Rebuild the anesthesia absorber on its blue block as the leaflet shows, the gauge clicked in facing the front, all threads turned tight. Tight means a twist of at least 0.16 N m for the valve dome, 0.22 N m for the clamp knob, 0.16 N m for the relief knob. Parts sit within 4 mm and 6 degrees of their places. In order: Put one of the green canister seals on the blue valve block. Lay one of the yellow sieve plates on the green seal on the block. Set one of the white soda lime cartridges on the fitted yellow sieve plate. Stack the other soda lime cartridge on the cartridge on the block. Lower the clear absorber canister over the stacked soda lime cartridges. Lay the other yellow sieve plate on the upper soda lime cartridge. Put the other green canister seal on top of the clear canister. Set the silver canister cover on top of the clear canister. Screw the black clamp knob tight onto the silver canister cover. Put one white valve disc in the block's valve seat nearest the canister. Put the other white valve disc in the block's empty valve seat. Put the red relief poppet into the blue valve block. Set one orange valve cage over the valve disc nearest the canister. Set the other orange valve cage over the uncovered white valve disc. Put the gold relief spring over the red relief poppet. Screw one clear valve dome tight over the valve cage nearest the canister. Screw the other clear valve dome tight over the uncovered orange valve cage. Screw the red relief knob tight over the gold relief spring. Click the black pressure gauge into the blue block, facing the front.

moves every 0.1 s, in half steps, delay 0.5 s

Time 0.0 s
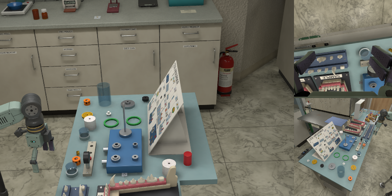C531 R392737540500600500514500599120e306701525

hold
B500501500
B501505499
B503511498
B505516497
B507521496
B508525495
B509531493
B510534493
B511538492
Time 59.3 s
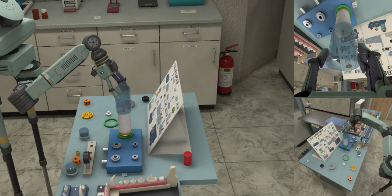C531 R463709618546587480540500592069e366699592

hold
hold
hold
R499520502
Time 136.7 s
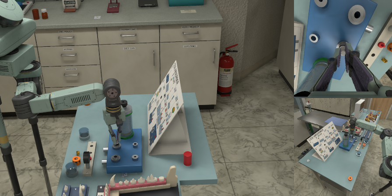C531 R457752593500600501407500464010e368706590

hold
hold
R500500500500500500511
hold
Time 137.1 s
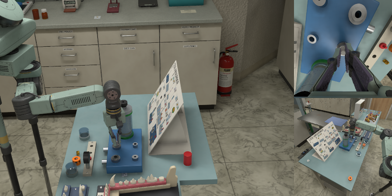C531 R457754593500600501407500464010e367707590

hold
hold
R500496500
R500480500
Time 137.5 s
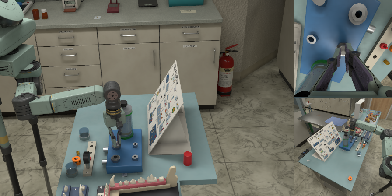C531 R457755593500600501407500464010e367707590

R500458500500496500500
R498432503500476500500
R493414510500454497500
R482410524501440496500
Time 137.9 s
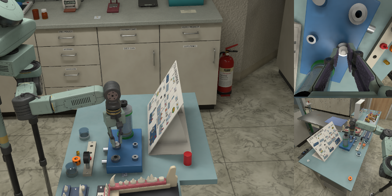C531 R457755593500600501407500464021e367707590

R468418539498434496500
R457440553498430496500
R452460564498428496500e457484497
R447480583498430496500e454482498
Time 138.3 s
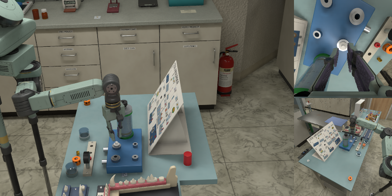C531 R456744593500600501411501454021e368703591

R450490600498432496500e464490498
R471494611498434496500
R497496613500434497500
R518496599498434499500
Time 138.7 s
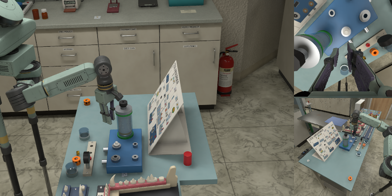C531 R449729602504600500443503418021e363697592

R529498585497432498500
R540498583496430495500
R549498587495430494500
R560496596494428495500
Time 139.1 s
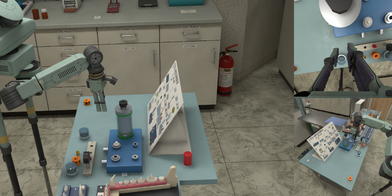C531 R441726623507600500489501401021e357695592

R570496600494430495500
R571496602494432495500
R571496602492430494507
R571496602492430494500
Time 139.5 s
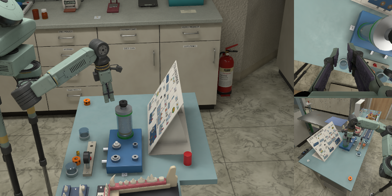C531 R448726641509600501537498407021e369696594

R571496602492430494500
R571496602490432493500
R572496597492432491500
R568498589490430493500
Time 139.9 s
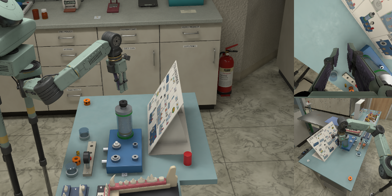C531 R462725662511599501578492438021e390696603

R566502578490430493500
R566506568489432492500
R570510560489434492500
R584518561488436493500
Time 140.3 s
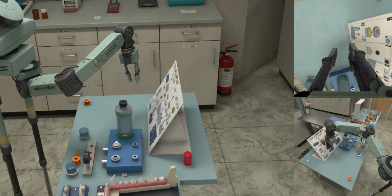C531 R476724683514599501598486484028e408695618

R600528560489440494500
R611538549488438493500
R610546533486434492500
R597550518486434492500
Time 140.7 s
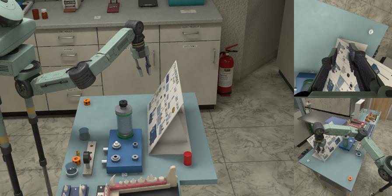C531 R490725700518598502592483534028e420696635

R584558511486432492500
R571572506484434491500
R564586505484436491500
R543590503486444492500
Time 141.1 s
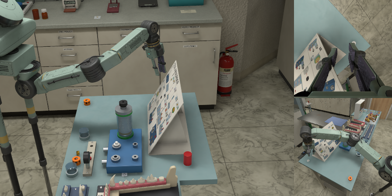C531 R510731711520598502567485572028e429699655

R526582499489454494500
R514562495491466496500
R505542496495478496500
R501522498497488498500
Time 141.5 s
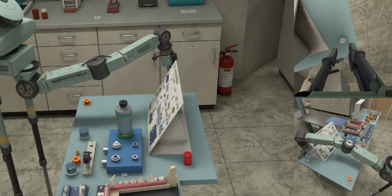C531 R527744714523597502524492597028e434705673

hold
hold
hold
R503514500
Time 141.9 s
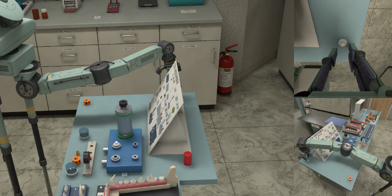C531 R531759715525597502494499600028e435713675

R507526500
R509532502
R507526500
R504516498
hold
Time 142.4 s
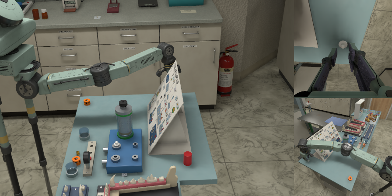C531 R532761715526597502491500600028e435715674

hold
R499498502500500500481
hold
R500500500
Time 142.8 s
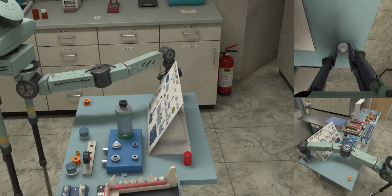C531 R533767715526597502491500600028e436717675

hold
hold
hold
hold
hold
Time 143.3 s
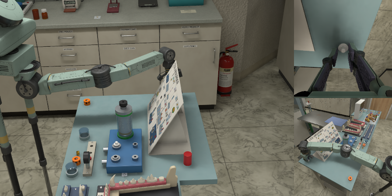C531 R533767715526597502491500600023e436718675

R488484499
R472468497
R443452489500504500500
R414448485502508501500
R392442481502510501500e475470388
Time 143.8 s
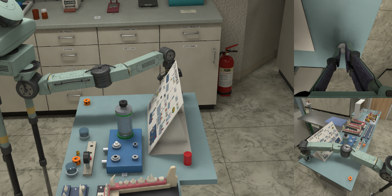C531 R533767715526597502491500600011e436718675

R381440478500510503500e467470397
R380442467500510503500e461470403
R385450453500510503500
R391460435502510504500
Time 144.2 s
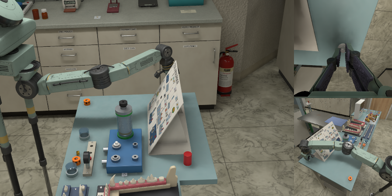C531 R527761714526596502492500600011e435715666

R399470421502510504500
R408480406501512506500
R417488394499512504500
R426496389500512503500
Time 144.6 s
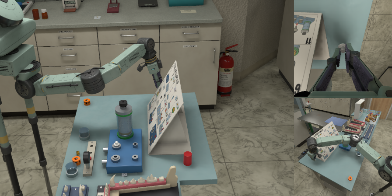C531 R504749709527596500499500600011e428708643

R431502380500512503500e412520411
R435504378500510503500
R438506380500510503500
R436506379500510503500
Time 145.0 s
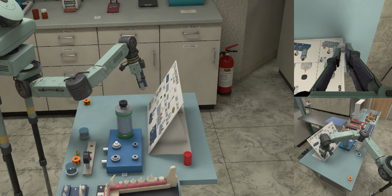C531 R483743693526597499506499600011e415704622

R435506378500510503500
R436506379500510503500e379504451
R437506377500510503500e375492463
R442504378500510503500
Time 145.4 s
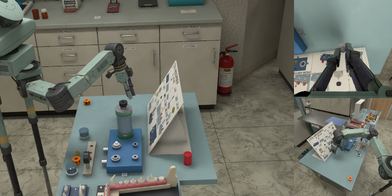C531 R468742670526597498514499599011e397707604

R449506376500512503500
R464508372500512503500
R476508366499512502500
R497508368500510500500
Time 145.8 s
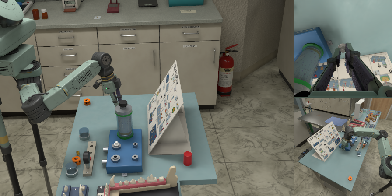C531 R455744645525597496521498598011e374711591

R518510370500510500500
R540512375499510502500
R553512380499510502500
R554510398498510499500
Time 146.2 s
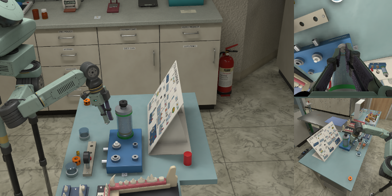C531 R444745619523597495528498596011e352714586

R548510413498508499500
R535510441
R524510465
R515508484
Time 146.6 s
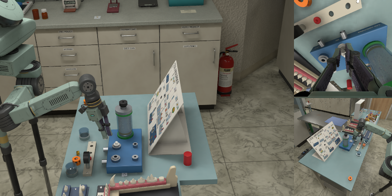C531 R447747591522597494535497594011e348717586

R506502495498502499500
hold
hold
hold
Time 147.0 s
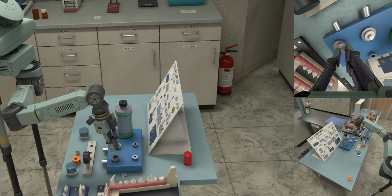C531 R456749573521598494540497592011e357717586

hold
R502502501
R502506501
R503510500
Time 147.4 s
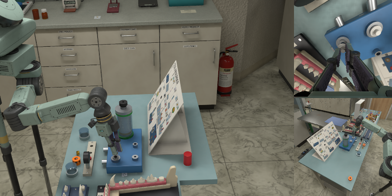C531 R457750571522597493541498591011e358717587

R501510498
R500510500
R499510502
R500512500
R500512500
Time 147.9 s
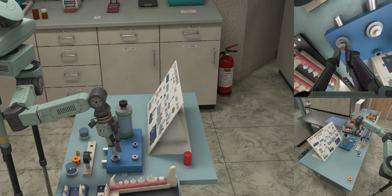C531 R458751571522597493541498591011e358717587

R500512500
hold
hold
R501500498500500500511
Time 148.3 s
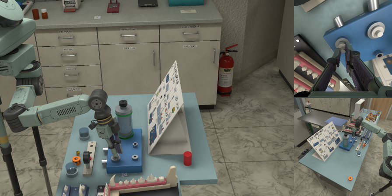C531 R458753571522597493541498591011e358718586

hold
hold
hold
R499498502
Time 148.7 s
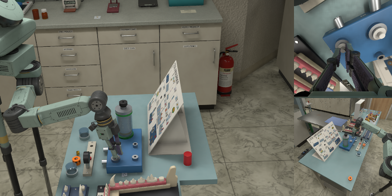C531 R458754571522597493541498591011e358719586

R496482502
R493462502
R493442502
R493432502
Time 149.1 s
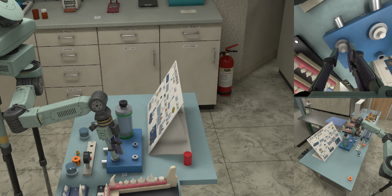C531 R458754571522597493541498591022e358719586

R499440502
R500458500
R500478500
hold
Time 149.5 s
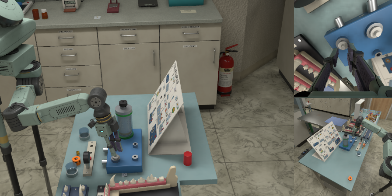C531 R457749572522597493541498591022e358717586

hold
hold
hold
hold
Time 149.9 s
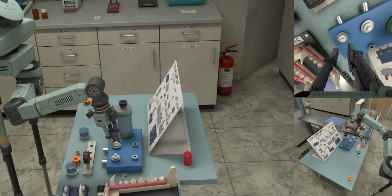C531 R456738572522597493541498591022e359711588

B501497498
B503492495
B506486492
B509480488
B511474484
B513468481
B514464478
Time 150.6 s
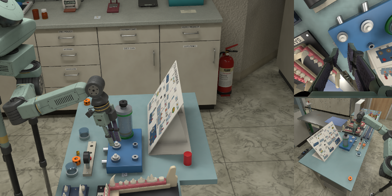C531 R456738571522597493541498591022e359710587

B515461476
B516459474
B517457474
B518456473
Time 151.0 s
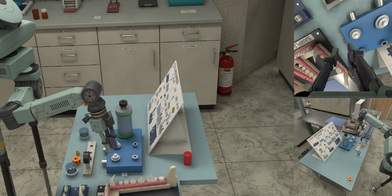C531 R453738558521597492544498590022e357710577

B517457474
B517457474
B516460476
B515463477
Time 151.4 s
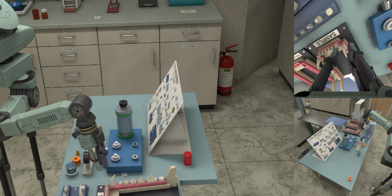C531 R446738530521597491550498587022e351710556

B513467479
B511472483
B509477486
B508483489
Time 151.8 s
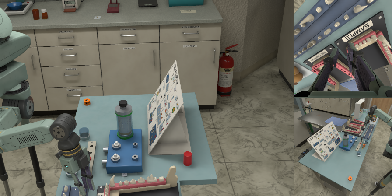C531 R436738499520597489556498583022e343710532

B505488493
hold
hold
hold
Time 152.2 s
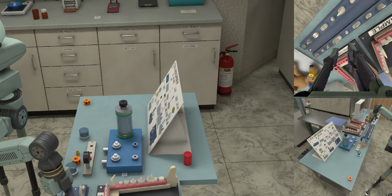C531 R426738476519597488561497579022e335710514

hold
hold
hold
hold
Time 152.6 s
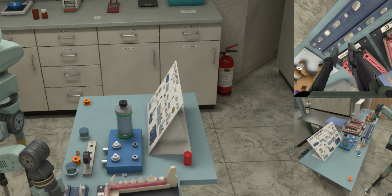C531 R422738467519597488563497578022e332710508

R502500521
R504498548
R506498582502504501500
R508500606504510505500
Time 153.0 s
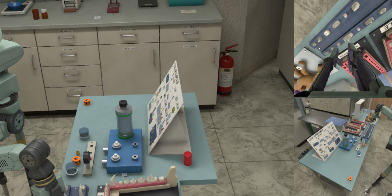C531 R422738468519597487563498578022e332710508

R510500626505512506500e495474506
R509500630507514508506e499454512
R509502634507514508500e504454511
R508504632505512506500
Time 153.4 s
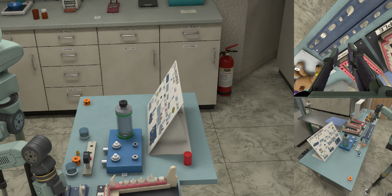C531 R422738474519597487563498578022e331710508

R510502636506512505500
R509502637506512505500
R509502637508512506500
R510502636508512506506
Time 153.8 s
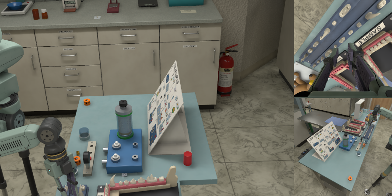C531 R424738500514598488570499571024e329705509

R511502634508512506500
R509502634508514506500
R506502635506512505500e577486511
R506506635505510504500e586492512
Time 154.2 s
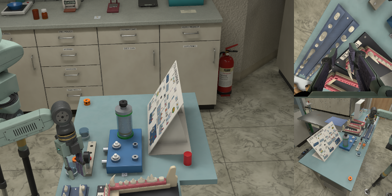C531 R426739527509599490576499565028e333699511

R503524625508510503500e582498514
R498544609508510503500e581524506
R496564572508510503500e562546497
R497576538508508503500
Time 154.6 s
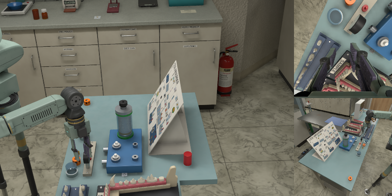C531 R427739555504600494582500557034e346692513

R499564512506506502500
R500542503
R502522501502502501500
hold
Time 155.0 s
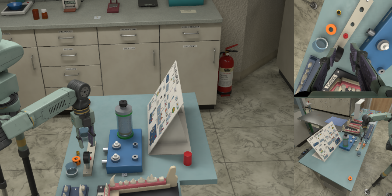C531 R427746579502600497586500552034e363692515

R500500500
hold
R500502500
R500512500
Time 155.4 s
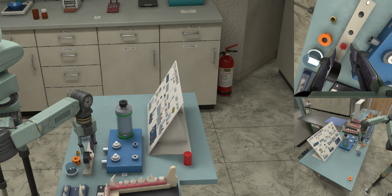C531 R427758582500600500588500548034e368699514

R500524500
R498528499
R500528500
R500524500
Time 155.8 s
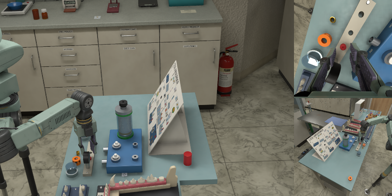C531 R427758582500600500588500548034e368700514

R500520500
R500512500
hold
hold
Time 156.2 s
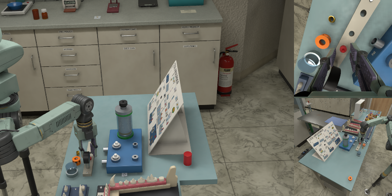C531 R427763582499600500588500548034e368702513

R500500500500500497481
hold
R500500500500500500500
R500498500
